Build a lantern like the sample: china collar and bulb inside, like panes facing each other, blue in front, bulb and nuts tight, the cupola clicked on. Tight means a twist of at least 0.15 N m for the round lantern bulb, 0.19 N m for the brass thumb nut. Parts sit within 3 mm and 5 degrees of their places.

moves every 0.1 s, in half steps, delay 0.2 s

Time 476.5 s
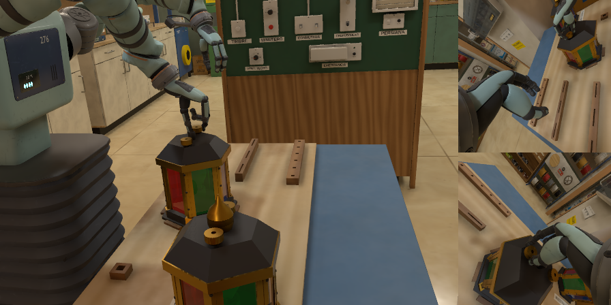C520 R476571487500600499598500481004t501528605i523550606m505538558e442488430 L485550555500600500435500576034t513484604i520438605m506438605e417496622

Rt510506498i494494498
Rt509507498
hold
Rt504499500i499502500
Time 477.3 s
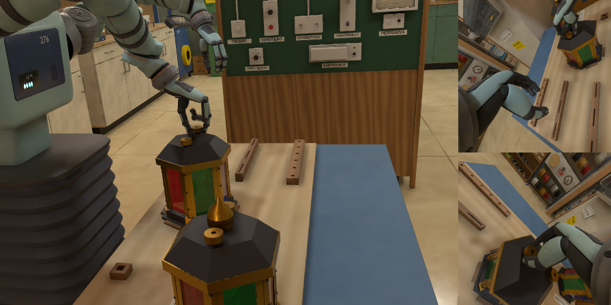C520 R476571487500600499598500481014t514521604i513557606m505538558e442488430 L485550555500600500435500576034t513484604i520438605m506438605e417496622

Rt485506500i514495500
Rt489508500i511493500
Rt496508499i504493499
Rt503509499i497491498
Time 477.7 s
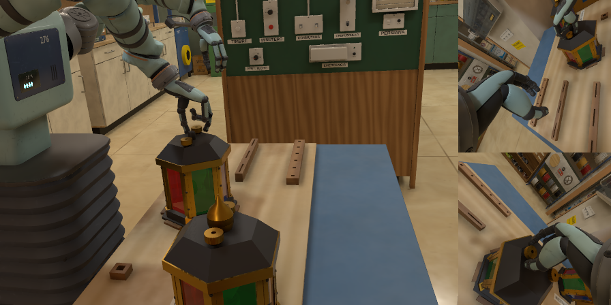C520 R476571487500600499598500481015t503520605i522557606m505538558e442488430 L485550555500600500435500576034t513484604i520438605m506438605e417496622

Rt506509499i494491498
Rt507505500
Rt507504500i496495499
Rt508504499i496495498
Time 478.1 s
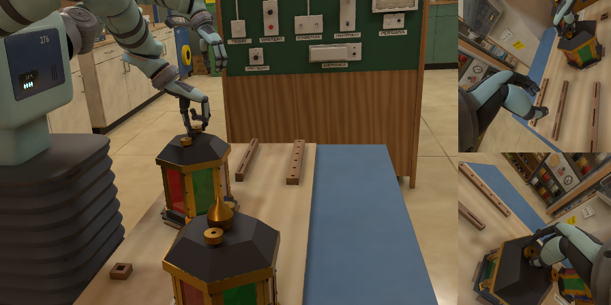C520 R476571487500600499598500480003t500528604i525549605m505538558e442488430 L485550555500600500435500576034t513484604i520438605m506438605e417496622

Rt508504499i495496498
Rt509504499i494496498
Rt510505499i494495498
Rt510506498i494494497
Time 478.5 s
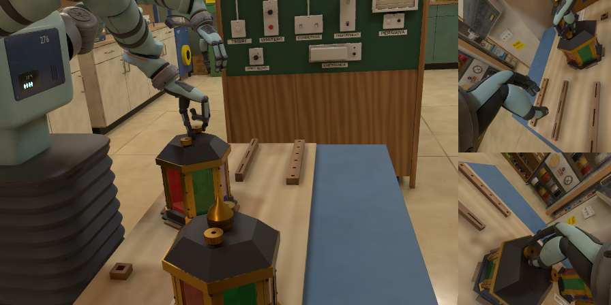C520 R476571487500600499598500481006t502526604i522551606m505538558e442488430 L485550555500600500435500576034t513484604i520438605m506438605e417496622

Rt510507498i495493498
Rt509508498
Rt505500500i498501500
Rt503497500i499503500
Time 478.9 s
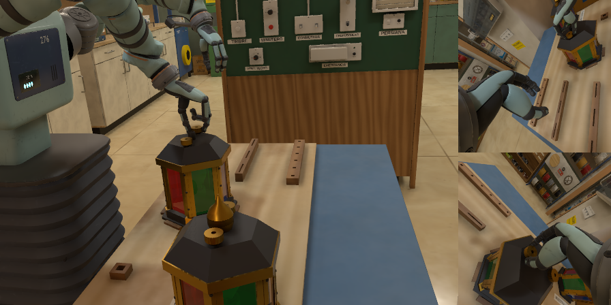C520 R476571487500600499598500481011t509523604i515555606m505538558e442488430 L485550555500600500435500576034t513484604i520438605m506438605e417496623

Rt502495500i499504500
Rt498496500i502503500
Rt491499500i508500500
Rt486504499i513496499
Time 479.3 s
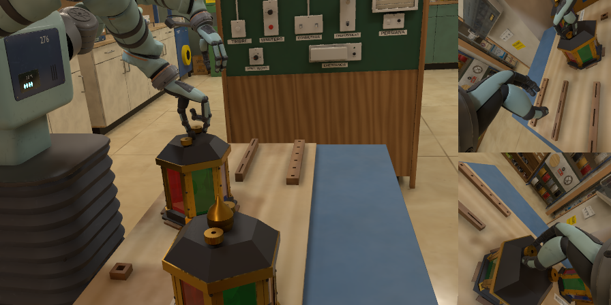C520 R476571487500600499598500481015t514520605i512558606m505538558e442488430 L485550555500600500435500576034t513484604i520438605m506438605e417496623

Rt486507499i513494499
Rt492508500i507493500
Rt500508500i500492499
Rt506510500i495491499
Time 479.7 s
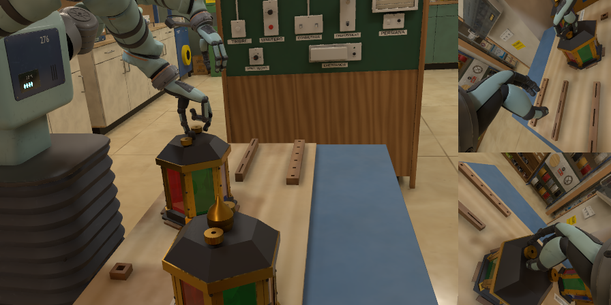C520 R476571487500600499598500481013t501522604i525556605m505538558e442488430 L485550555500600500435500576034t513484604i520438605m506438605e417496622

Rt507509499i494491498
Rt507505500i496495499
Rt507504499i495495498
Rt508504499i495495498
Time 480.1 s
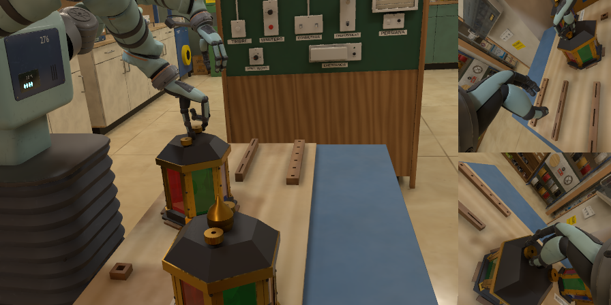C520 R476571487500600499598500480003t500528604i525550606m505538558e442488430 L485550555500600500435500576034t513484604i520438605m506438605e417496622

Rt509504499i494496498
Rt510505498i494495497
Rt510506498i494495497
Rt510507498i495493498
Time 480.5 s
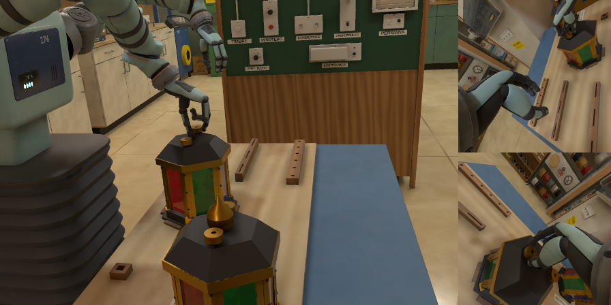C520 R476571487500600499598500481008t504525604i520552606m505538558e442488430 L485550555500600500435500576034t513484604i520438605m506438605e417496622

Rt509508498
Ri498492498
Rt503498500i498502500
Rt503495500i499504500
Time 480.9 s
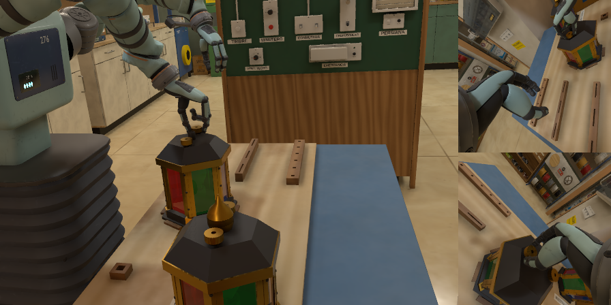C520 R476571487500600499598500481011t511523604i514555606m505538558e442488430 L485550555500600500435500576034t513484604i520438605m506438605e417496623

Rt500496500
Rt494498500i506502500
Rt487502500i511498500
Rt485506500i514494500
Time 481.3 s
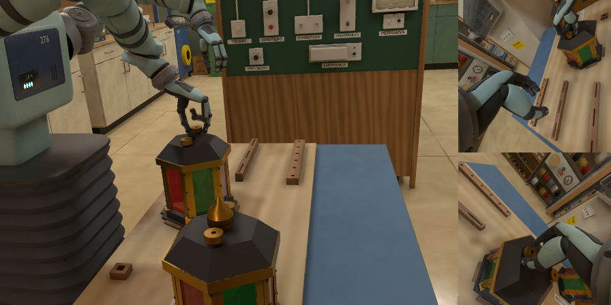C520 R476571487500600499598500481017t513519605i513559606m505538558e442488430 L485550555500600500435500576034t513484604i520438605m506438605e417496623

Rt490507499i510493499
R498498498t498508500i503493499
Rt504509499i496492498
Rt507509499i494491498
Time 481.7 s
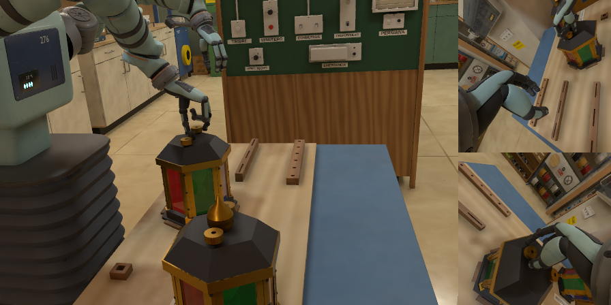C520 R476571487500600499598500480009t498524604i527553606m505538558e442488430 L485550555500600500435500576034t513484604i520438605m506438605e417496622

Rt507506500i495494499
Rt507505500
Rt508504499i496495498
Rt509504499i495495498
Rt510504498i494496497
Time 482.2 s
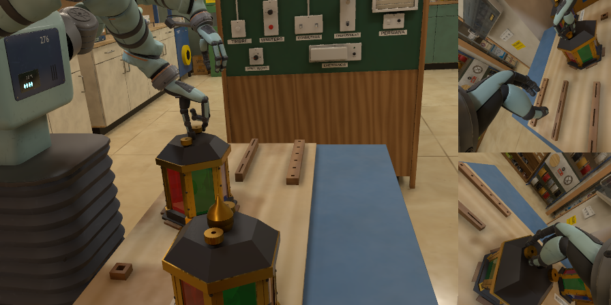C520 R476571487500600499598500480004t501527605i524550606m505538558e442488430 L485550555500600500435500576034t513484604i520438605m506438605e417496622

Rt510505498i494495497
Rt510507498i494494498
Rt509508498i495493498
Rt508508498
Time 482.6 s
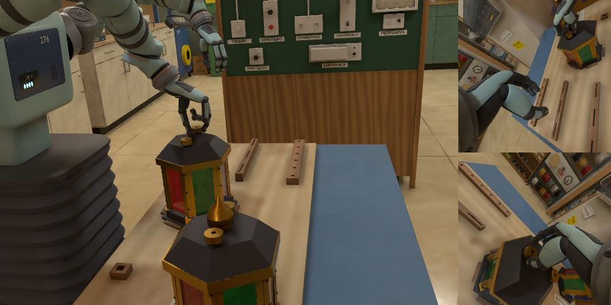C520 R476572487500600499598500481010t506524604i518554605m505538558e442488430 L485550555500600500435500576034t513484604i520438605m506438605e417496623

Rt504499500i498501500
Rt503496500i499504500
Rt501496500
Rt496497500i503503500
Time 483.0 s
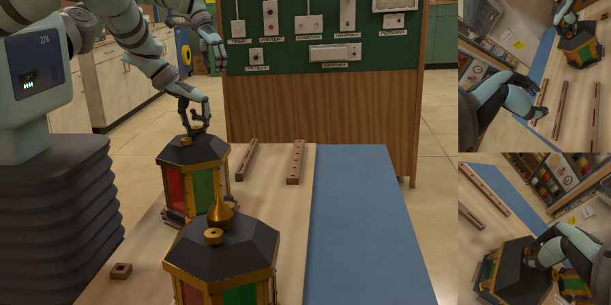C520 R476572487500600499598500481012t513522604i512555606m505538558e442488430 L485550555500600500435500576034t513484604i520438605m506438605e417496623

Rt489500500i509500500
Rt485504500i513496500
Rt487507500i513493500
Rt494508499i506492499
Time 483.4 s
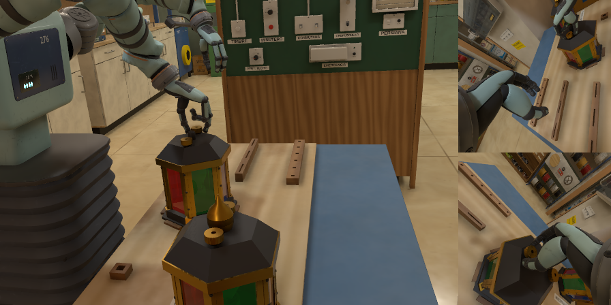C520 R476572487500600499598500481018t509519605i516559606m505538558e442488430 L485550555500600500435500576034t513484604i520438605m506438605e417496623

Rt502509499i499491498
Rt507510499i494491498
Rt508506500
hold
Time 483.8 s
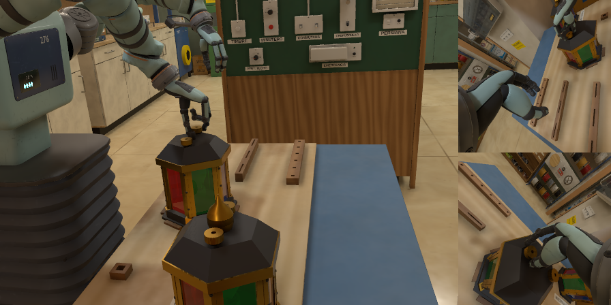C520 R476572487500600499598500480005t498527604i527550605m505538558e442488430 L485550555500600500435500576034t513484604i520438605m506438605e417496622

Rt508504499i496495498
Rt509504499i495495498
Rt510504499i494496498
Rt510505499i493495498
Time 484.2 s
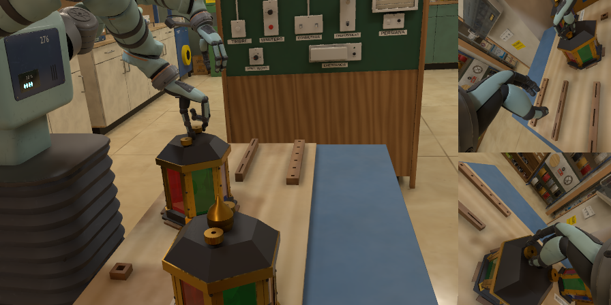C520 R476572487500600499598500481005t501527604i523551605m505538558e442488430 L485550555500600500435500576034t513484604i520438605m506438605e417496622

Rt511506498i494495497
Rt510507498i495493498
Rt509508498
Rt505500500i497500500
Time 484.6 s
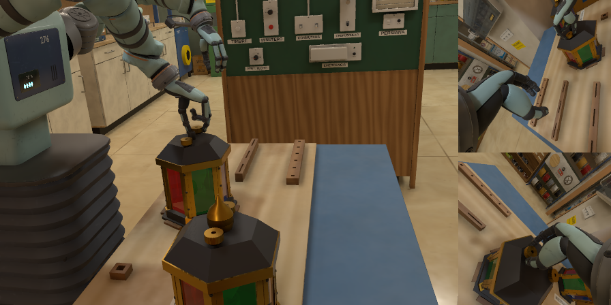C520 R476572487500600499598500481011t508523604i516555605m505538558e442488430 L485550555500600500435500576034t513484604i520438605m506438605e417496623

Rt503497500i498503500
Rt502495500i499504500
Rt499496500i501503500
Rt492499500i507501500
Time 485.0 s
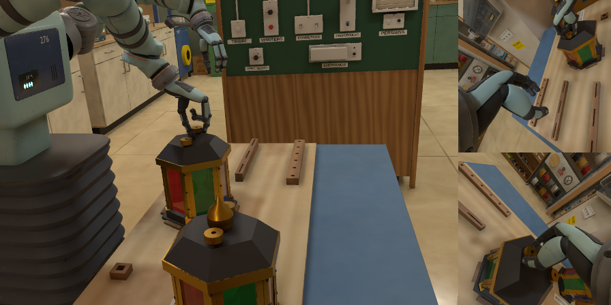C520 R476572487500600499598500481014t514521605i512557606m505538558e442488430 L485550555500600500435500576034t513484604i520438605m506438605e417496623

Rt486503500i512497500
Rt485507500i513494500
Rt491508499i508493499
Rt499509499i501492499
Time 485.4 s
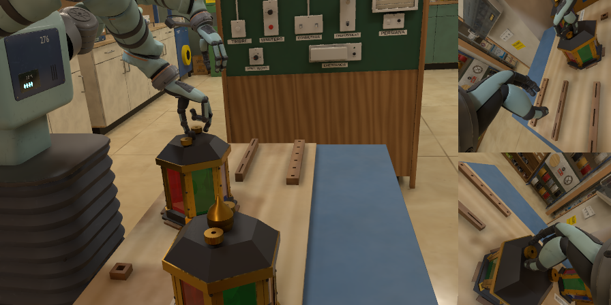C520 R476572487500600499598500481016t504520605i522557606m505538558e442488430 L485550555500600500435500576034t513484604i520438605m506438605e417496623

Rt505509499i496491498
Rt508509499i495491498
Rt508505500i496494499
hold
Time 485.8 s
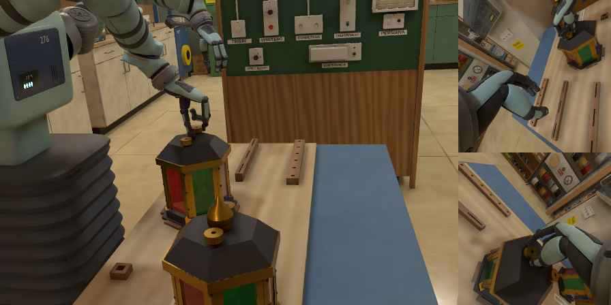C520 R476572487500600499598500480003t500528604i525549605m505538558e442488430 L485550555500600500435500576034t513484604i520438605m506438605e417496622

Rt508504499i495495498
Rt509504499i494496497
Rt510504498i493496497
Rt511505498i494495497
Rt510506498i494494498
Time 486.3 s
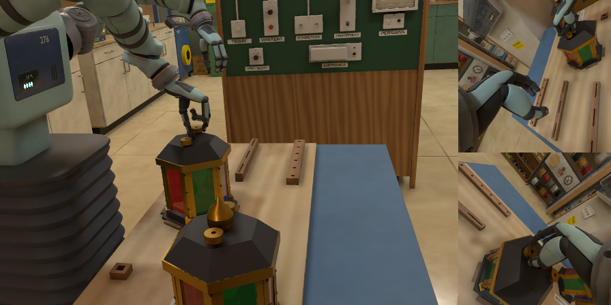C520 R476572487500600499598500481007t503526604i521552605m505538558e442488430 L485550555500600500435500576034t513484604i520438605m506438605e417496622

Rt510508498
hold
Rt504499500i499501500
Rt502496500i499504500
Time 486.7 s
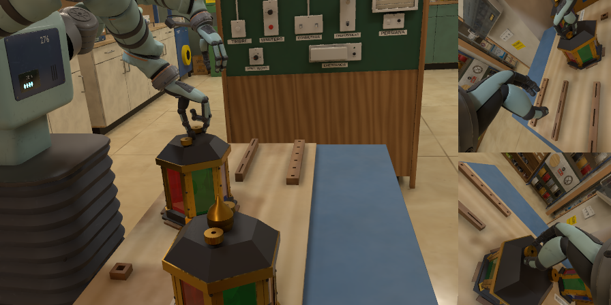C520 R476572487500600499598500481011t511523604i513555605m505538558e442488430 L485550555500600500435500576034t513484604i520438605m506438605e417496623

Rt500495500i499504500
Rt495497500i504502500
Rt488501500i510499500
Rt486505500i514495500
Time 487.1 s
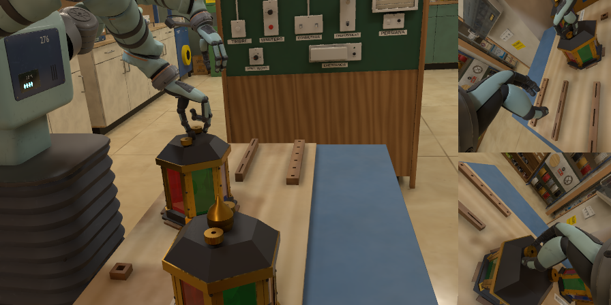C520 R476572487500600499598500481017t513519604i512559606m505538558e442488430 L485550555500600500435500576034t513484604i520438605m506438605e417496623

Rt489508500i511493500
Rt496508499i504493499
Rt503509499i498491498
Rt507509499i495491498
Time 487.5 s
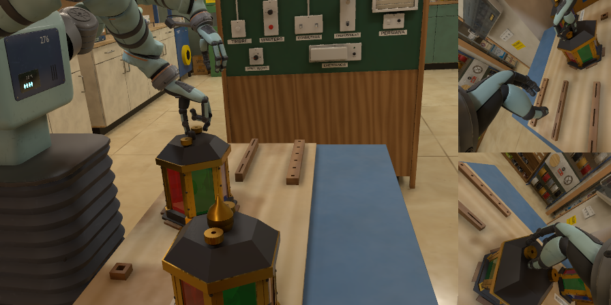C520 R476572487500600499598500480010t498524605i527554606m505538558e442488430 L485550555500600500435500576034t513484604i520438605m506438605e417496622

Rt507505500i495494499
R498498498t507505500
Rt507504500i495495498
Rt508504499i495495498
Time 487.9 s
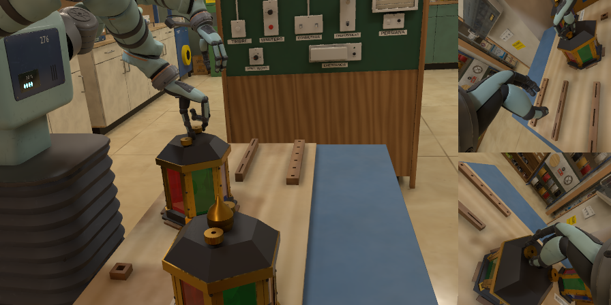C520 R476572487500600499598500480004t501528604i524550605m505538558e442488430 L485550555500600500435500576034t513484604i520438605m506438605e417496622

Rt509504499i494496498
Rt511505499i494495498
Rt511506498i494494497
Rt510507498i495493498
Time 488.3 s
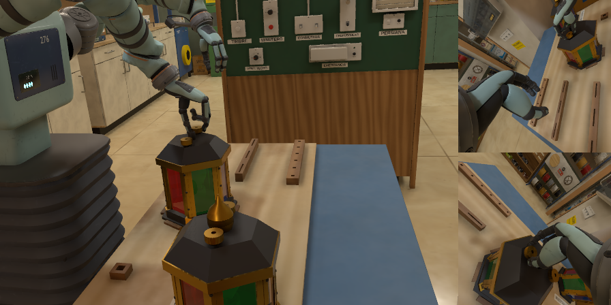C520 R476572488500600499598500481008t504525604i520553606m505538558e442488430 L485550555500600500435500576034t513484604i520438605m506438605e417496622

Rt509508498
Rt505500500i498500500
Rt504497500i499503500
Rt502496500i499504500
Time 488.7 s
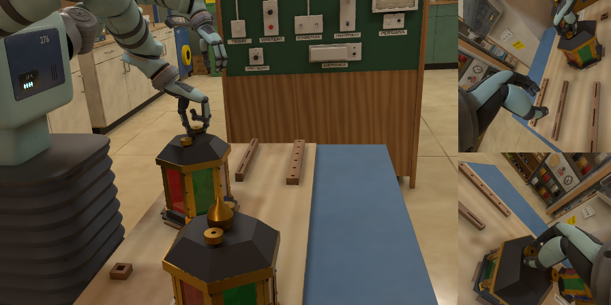C520 R476572487500600499598500481012t511523605i513555606m505538558e442488430 L485550555500600500435500576034t513484604i520438605m506438605e417496622

Rt498497499i502503499
Rt491499500i508500500
Rt486504500i513496500
Rt486507500i513494500
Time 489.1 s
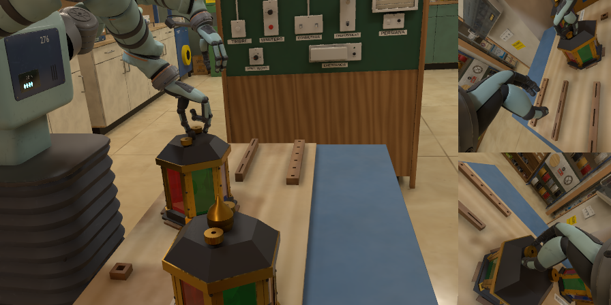C520 R476572487500600499598500481017t513519604i514559605m505538558e442488430 L485550555500600500435500576034t513484604i520438605m506438605e417496623

Rt492508499i507493499
Rt500508500i500492499
Rt506509499i495491498
Rt507508499i494492498
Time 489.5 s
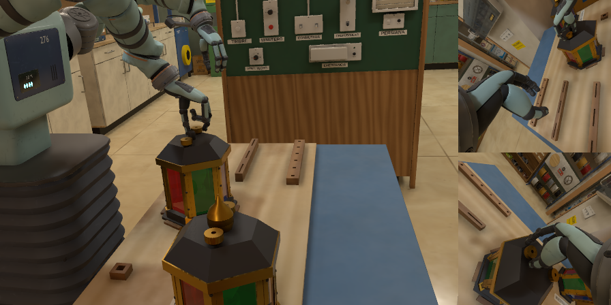C520 R476572487500600499598500480007t498526604i527552605m505538558e442488430 L485550555500600500435500576034t513484604i520438605m506438605e417496623

Rt507505500i495495499
Rt508504500
Rt508504499i495495498
Rt509504499i495495498
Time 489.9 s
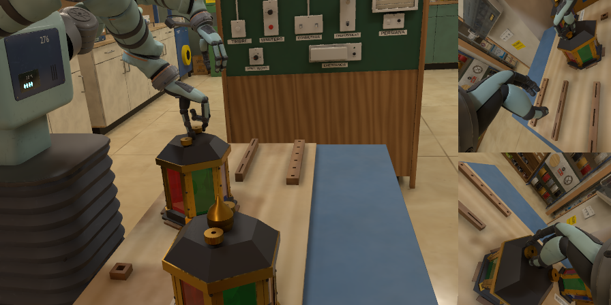C520 R476572487500600499598500481004t501527604i524550606m505538558e442488430 L485550555500600500435500576034t513484604i520438605m506438605e417496623

Rt510505498i494495497
Rt510506498i494494497
Rt510507498i494494498
Rt509508498
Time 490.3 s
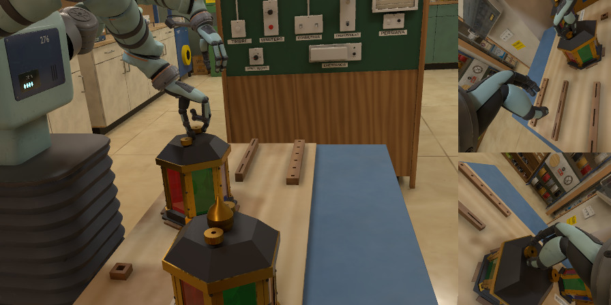C520 R476572487500600499598500481009t505524604i518553606m505538558e442488430 L485550555500600500435500576034t513484604i520438605m506438605e417496622

Rt508509498
Rt504498500i499502500
Rt503495500i499504500
Rt500496500i500504500
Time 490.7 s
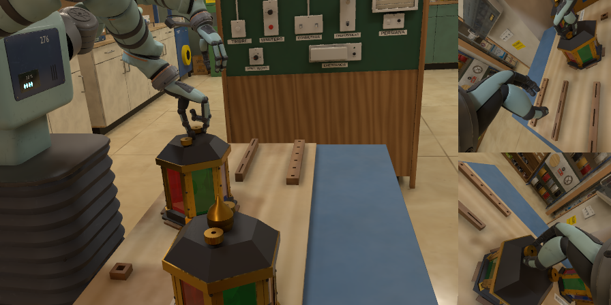C520 R476572487500600499598500481012t512523605i513556606m505538558e442488430 L485550555500600500435500576034t513484604i520438605m506438605e417496623

Rt494498500i506502500
Rt487502500i511498500
Rt485506500i514494500
Rt490508499i510493499
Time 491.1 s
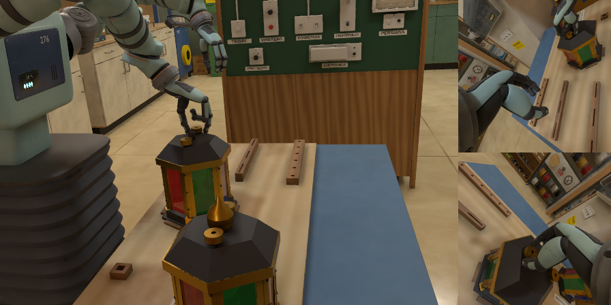C520 R476572488500600499598500481018t510518605i516559606m505538558e442488430 L485550555500600500435500576034t513484604i520438605m506438605e417496623

Rt498509499i503492499
Rt504509499i496491498
Rt507509499i494491498
Rt507505500
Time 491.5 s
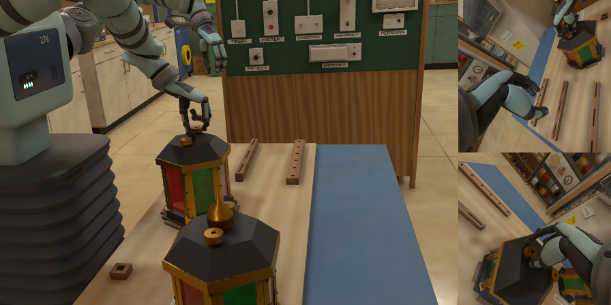C520 R476572487500600499598500480005t499527604i527551605m505538558e442488430 L485550555500600500435500576034t513484604i520438605m506438605e417496622

Rt507504500i496495499
Rt508504500
Rt509504499i495496498
Rt510505499i494496498
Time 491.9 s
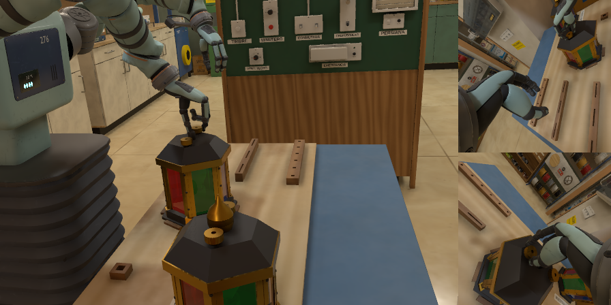C520 R476572487500600499598500481005t501527604i524550606m505538558e442488430 L485550555500600500435500576034t513484604i520438605m506438605e417496622

Rt510505498i493495497
Rt510506498i494494498
Rt509507498i495493498
hold
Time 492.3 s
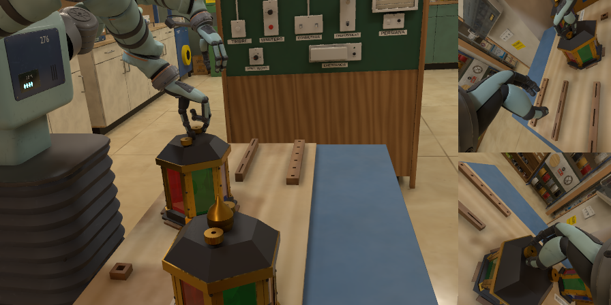C520 R476572487500600499598500481010t507524604i517554606m505538558e442488430 L485550555500600500435500576034t513484604i520438605m506438605e417496622

Rt503499500i498501500
Rt502496500i499504500
Rt501495500i499505500
Rt497497500i503503500
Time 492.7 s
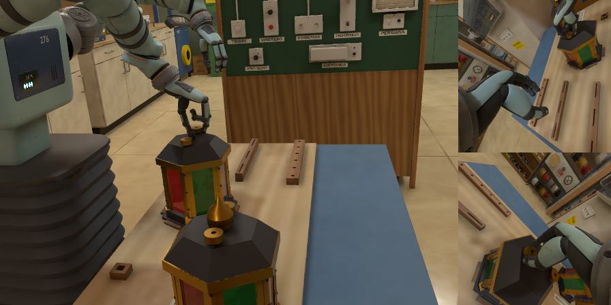C520 R476572487500600499598500481012t513522604i512556606m505538558e442488430 L485550555500600500435500576034t513484604i520438605m506438605e417496623

Rt490500500i509500500
Rt486505500i514495500
Rt487507500i513493500
Rt494508499i506493499
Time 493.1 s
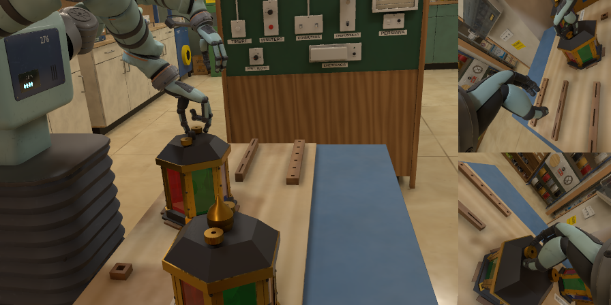C520 R476572487500600499598500481017t507519605i518559606m505538558e442488430 L485550555500600500435500576034t513484604i520438605m506438605e417496623

Rt502509499i499492498
Rt506509499i494491498
Rt508505500
Ri496495499
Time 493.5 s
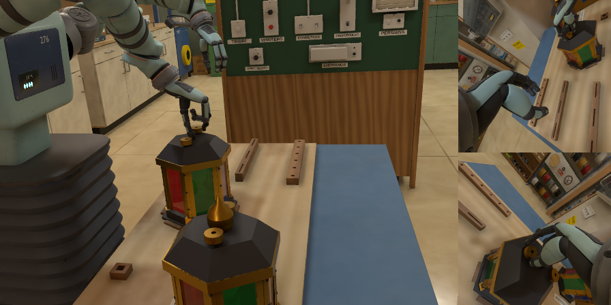C520 R476572487500600499598500480003t500528604i526549605m505538558e442488430 L485550555500600500435500576034t513484604i520438605m506438605e417496622

Rt507504500i496496499
Rt508504499i495496498
Rt509504499i494496498
Rt510504498i494496497
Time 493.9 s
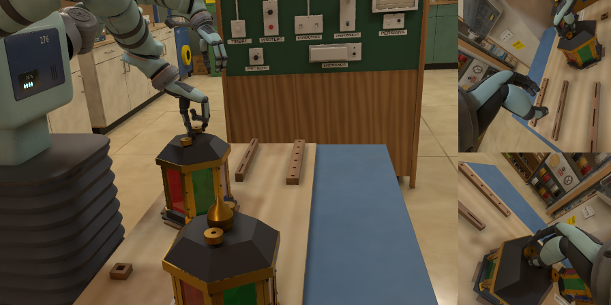C520 R476572487500600499598500481004t502527604i523550606m505538558e442488430 L485550555500600500435500576034t513484604i520438605m506438605e417496622

Rt510505498i494495498
Rt510507498i495494498
hold
Rt505500500i498501500
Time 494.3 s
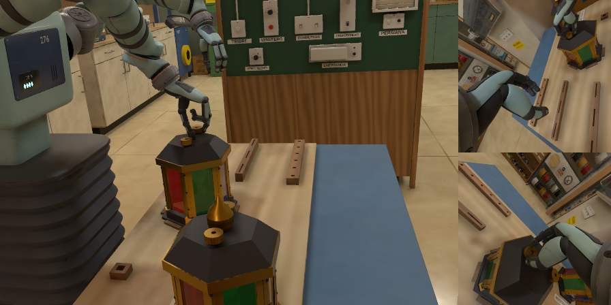C520 R476572487500600499598500481010t508524604i516554605m505538558e442488430 L485550555500600500435500576034t513484604i520438605m506438605e417496622

Rt503497500i499503500
Rt502495500i499505500
Rt499496500i501503500
Rt492498500i507501500
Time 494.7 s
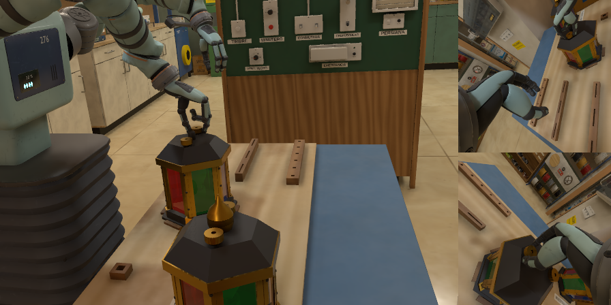C520 R476572487500600499598500481014t514521605i513557606m505538558e442488430 L485550555500600500435500576034t513484604i520438605m506438605e417496623

Rt486503500i512497500
Rt485507500i513494500
Rt491508500i508493500
Rt499509499i501492499
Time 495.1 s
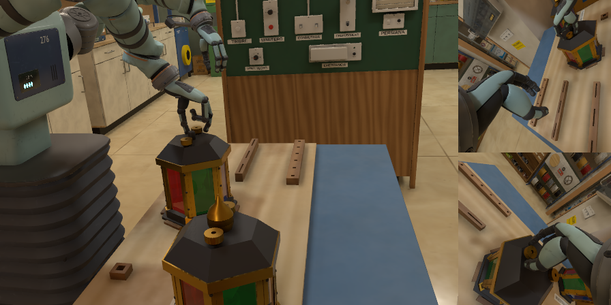C520 R476572487500600499598500481016t504520605i522557606m505538558e442488430 L485550555500600500435500576034t513484604i520438605m506438605e417496623

Rt506509499i496491498
Rt507509499i494491498
Rt507504500i496495499
Rt507504500
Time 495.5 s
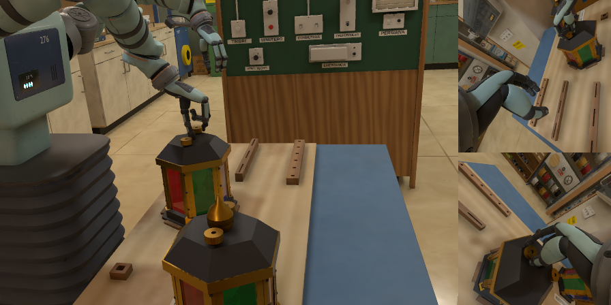C520 R476572487500600499598500480003t500529604i525549605m505538558e442488430 L485550555500600500435500576034t513484604i520438605m506438605e417496622

Rt508503499i496496498
Rt509504499i495496498
Rt510504499i494496498
Rt510505499i493495498
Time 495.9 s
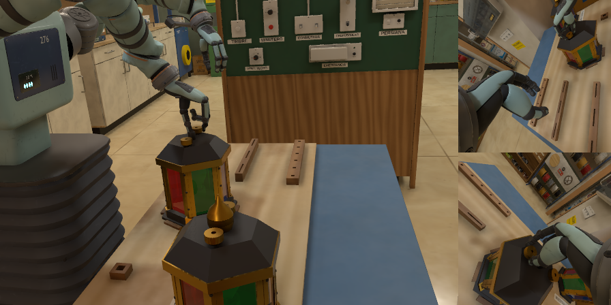C520 R476572487500600499598500481005t502527604i523551606m505538558e442488430 L485550555500600500435500576034t513484604i520438605m506438605e417496622

Rt510506498i494494498
Rt510507498i496493498
hold
Rt504499500i498502500
